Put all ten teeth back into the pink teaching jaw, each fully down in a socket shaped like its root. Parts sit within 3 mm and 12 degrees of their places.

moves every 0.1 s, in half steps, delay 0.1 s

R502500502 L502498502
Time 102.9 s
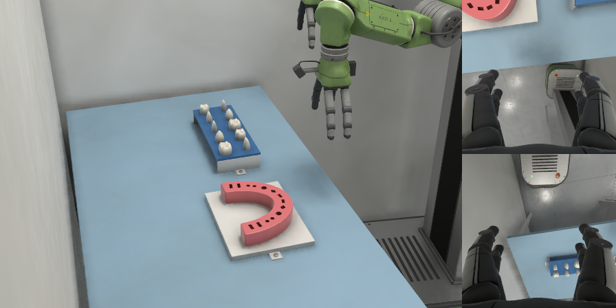C530 R550657680500600500512500401126t518426647i518574647m482574647r482426647e611622717 L550670579500600500488500599126t518574647i518426647m482426647r482574647e615628615

B501502500
B503507500
R502498500 B505515500
B508523500
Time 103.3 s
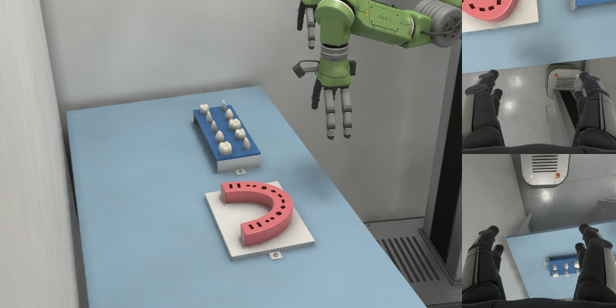C530 R549657678500600500512500401126t518426647i518574647m482574647r482426647e611622714 L549669577500600500488500599126t518574647i518426647m482426647r482574647e614628612

B510531500
B513538500
B515544501
B517549501
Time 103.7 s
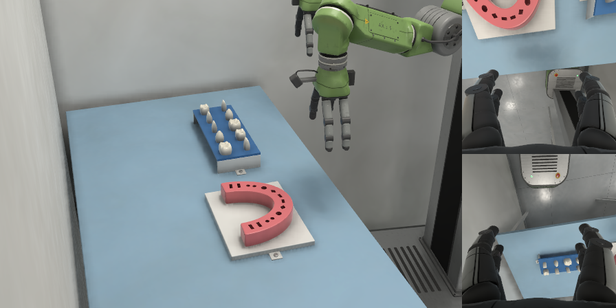C530 R546657661500600500512500401126t518426647i518574647m482574647r482426647e607622698 L546670560500600500488500599126t518574647i518426647m482426647r482574647e611628596

B518553500
B520557500
B521560501
L502500498 B521562501
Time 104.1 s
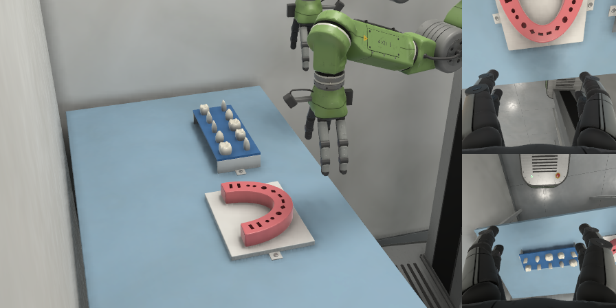C530 R540657637500600500512500401126t518426647i518574647m482574647r482426647e602622674 L540670536500600500488500599126t518574647i518426647m482426647r482574647e605627571

B521563500
B522564500
B522563500
B521561501
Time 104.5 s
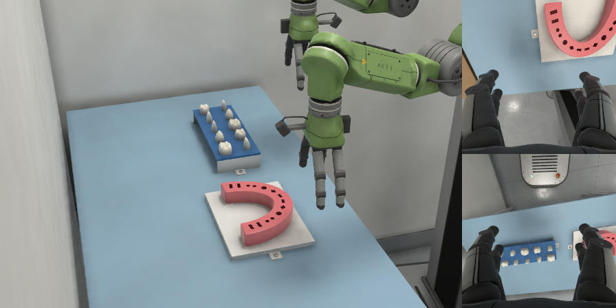C530 R535657608500600500512500401126t518426647i518574647m482574647r482426647e596622646 L535670507500600500488500599126t518574647i518426647m482426647r482574647e600628543

B520558501
B518554500
B517550500
B515545500
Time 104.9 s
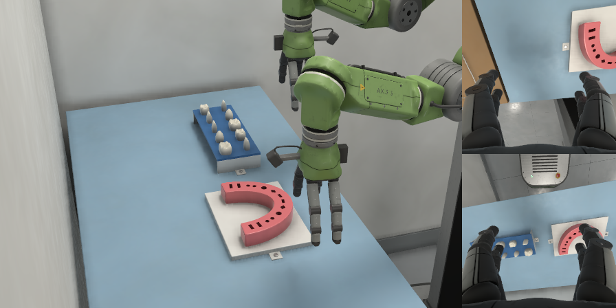C530 R530657583500600500512500401126t518426647i518574647m482574647r482426647e591622621 L530670482500600500487500599126t518574647i518426647m482426647r482574647e595627519

B514539501
B511531500
B509525500
B506518500
